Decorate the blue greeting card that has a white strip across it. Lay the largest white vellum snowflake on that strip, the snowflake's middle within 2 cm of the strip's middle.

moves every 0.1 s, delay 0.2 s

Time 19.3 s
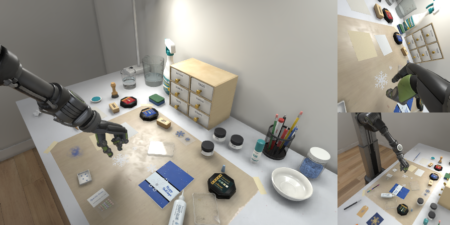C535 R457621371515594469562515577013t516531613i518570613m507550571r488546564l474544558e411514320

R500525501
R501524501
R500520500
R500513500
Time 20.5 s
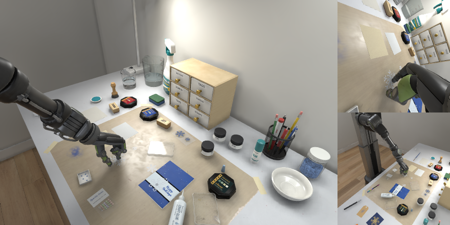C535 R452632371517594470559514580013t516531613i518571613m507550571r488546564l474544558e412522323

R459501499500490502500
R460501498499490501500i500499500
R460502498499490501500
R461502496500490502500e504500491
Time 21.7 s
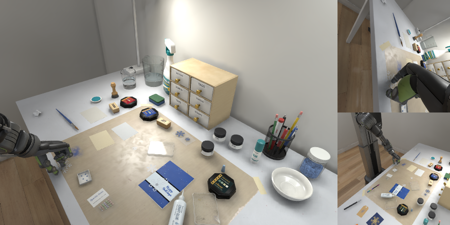C535 R410633363524595480522515596010t516531613i519565612m507550571r488546564l474544558e416519312

R494500497i500499500
hold
hold
hold
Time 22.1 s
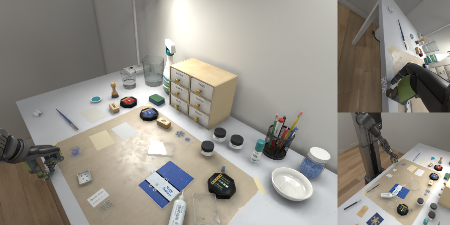C535 R405633359524595481518515597008t516531613i520561611m507550571r488546564l474544558e416519310

hold
hold
R500500500
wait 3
R499497499502500500500i500501500
R499493499505501500500
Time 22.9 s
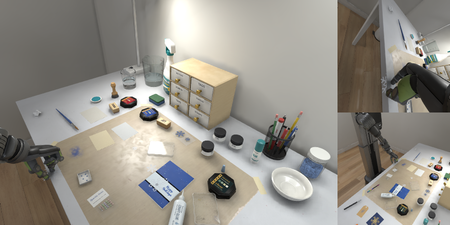C535 R406633359524595481518515597008t516531613i520561611m507550571r488546564l474544558e416519310

R499491499507502500500i499505501
R499491499506502499500i499507502
R499494500i499507502
R499497501501500500500
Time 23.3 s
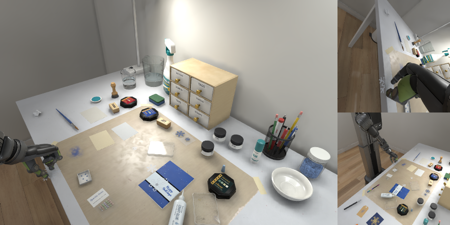C535 R406630359523596487519508598010t516531613i519564612m507550571r488546564l474544558e417519305

hold
hold
R499500500
R498500499502501500500
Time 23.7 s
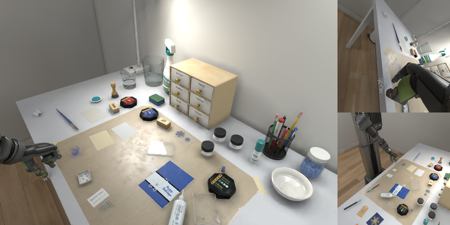C535 R405629359524597489520506598012t516531613i518569613m507550571r488546564l474544558e418519303

R496500498506502499500
R494500496511503499500e505521475
R492500494515504499500
R491501492518505499500
R490501493519505499500
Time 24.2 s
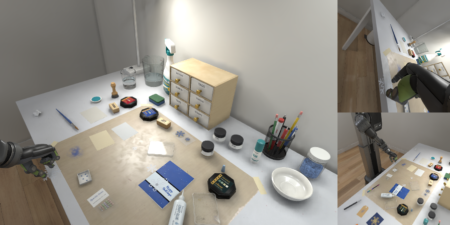C535 R404630359524597496522499598012t516531613i518569613m507550571r488546564l474544558e419523299

R490501493519505499500
R490501494519505499500
R491502493519504499500
R491502494519504498500
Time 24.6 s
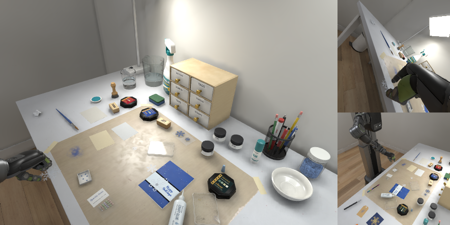C535 R401630356526595518528475592012t516531613i518569613m507550571r488546564l474544558e419534287

R493503494519504497500
R495504494518503496500
R498506494518501494500
R501508494518500492500
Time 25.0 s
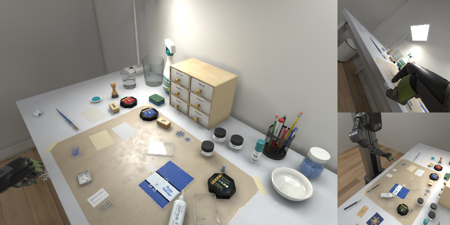C535 R398631354530586540533451581012t516531613i518569613m507550571r488546564l474544558e417545284

R503509495517500491500
R505509495517500491500
R506508498515500491500
R506507503513499492500
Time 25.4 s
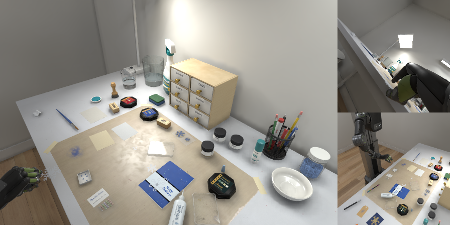C535 R399633352538570560528430565012t516531613i518569613m507550571r488546564l474544558e414556287

R507505507510499494500
R507504509508500495500
R505502507505500497500
R502501504
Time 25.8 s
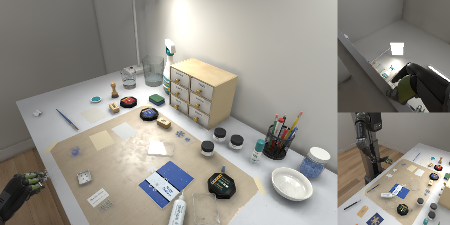C535 R401636353544553572519416551012t516531613i518569613m507550571r488546564l474544558e409565291

hold
hold
R499500500500501499500
Re499502496
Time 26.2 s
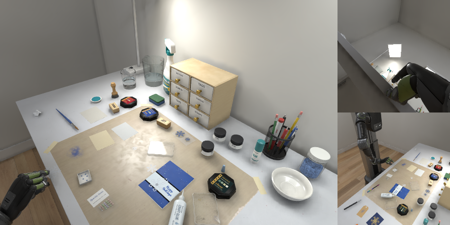C535 R403636354545549575517413547012t516531613i518569613m507550571r488546564l474544558e408567292

R499500501500500500500
hold
hold
hold
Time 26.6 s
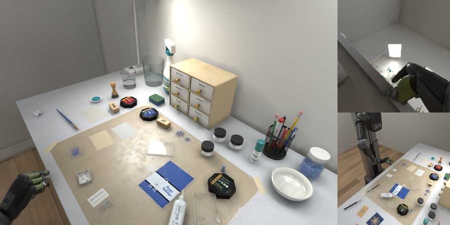C535 R403636354546549574516413547012t516531613i518569613m507550571r488546564l474544558e408568291

hold
R501499500
R502498500
hold
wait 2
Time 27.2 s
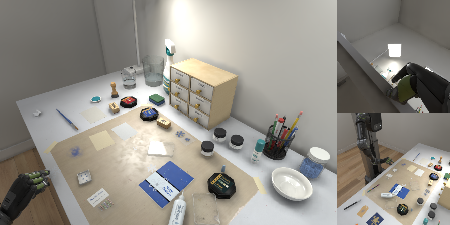C535 R403636354546548574516413547012t516531613i518569613m507550571r488546564l474544558e408567291

Rt500502501i502495499
hold
Ri501495499
Rt500502501i501496500
hold
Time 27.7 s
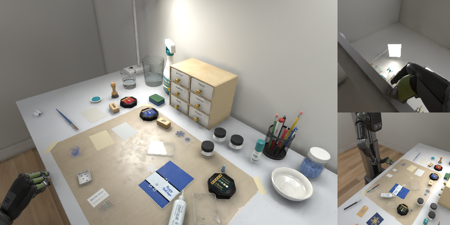C535 R403636354546549574516413547007t516532614i520562612m507550571r488546564l474544558e408567291

Rt500502501i501499500
Rt501503500i501498499
Rt501504500i501498500
Rt501506499
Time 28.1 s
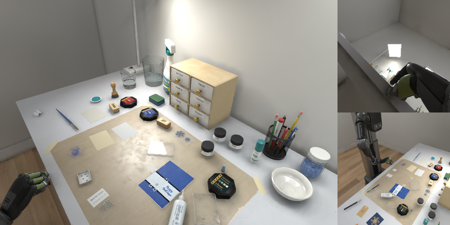C535 R403636354546549574516413547004t516534615i521559612m507550571r488546564l474544558e408567291

Rt501506499i501498500
Rt502508498i501499500
Rt502508498
Rt502509497i501502500
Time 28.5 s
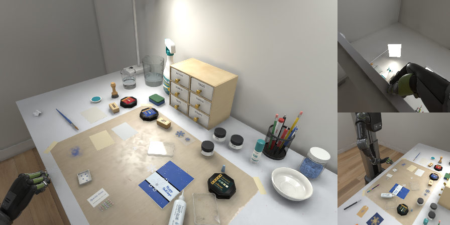C535 R403636354546549574516413547000t518540614i523557611m507550571r488546564l474544558e408567291

Rt502509497
Rt502509497i501502501
hold
Ri501502501
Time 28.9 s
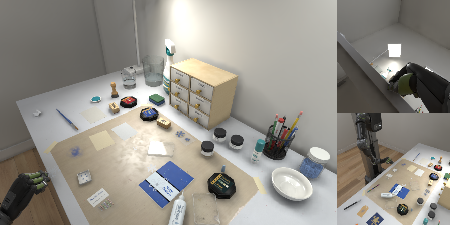C535 R403636354546548574516413546000t519545613i524559612m507550571r488546564l474544558e408567291

Ri501496499
R499496501500501500500
R499489501500502501500
R499482501500504502500
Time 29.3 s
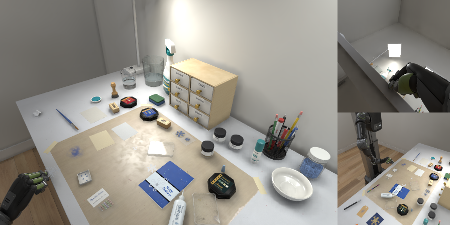C535 R403636354546548574516413546000t520548612i525562613m507550571r488546564l474544558e408567291

R499477501500505502500
R498477501501505502500
R498478501501504502500
R498484501501503502500
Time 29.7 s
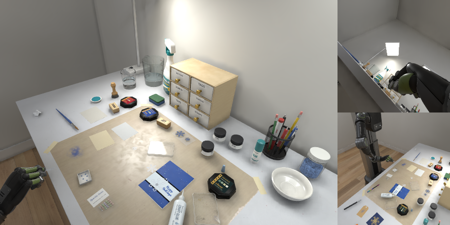C535 R403629354549550572521413545000t520548612i525559612m507550571r488546564l474544558e410563289

R499492500
hold
hold
hold
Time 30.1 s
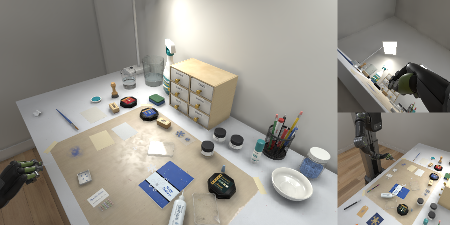C535 R403623354550550571525413544000t520548612i525559612m507550571r488546564l474544558e412560287

R510494500500503501500
R523488498501507503500
R537484497501512506500
R546484496502515507500
R552487495502517508500
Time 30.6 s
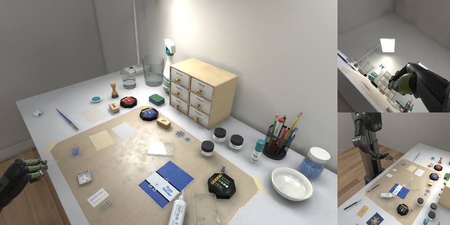C535 R409621353553551568530414541000t520548612i525559612m507550571r488546564l474544558e413558286

R555493494502517508500e501488485
R556497494502517508500e500491488
R556498494502518508500
R556498495502518509500
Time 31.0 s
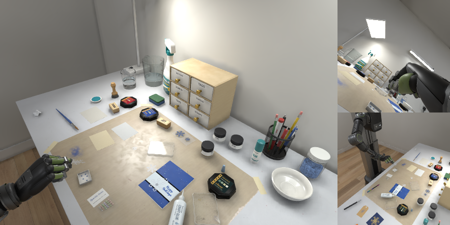C535 R430617351561556556548417530000t520548612i525559612m507550571r488546564l474544558e415551279

R555499495502518509500
R555499495502517508500
R555499495501517508500
R556498495501517508500
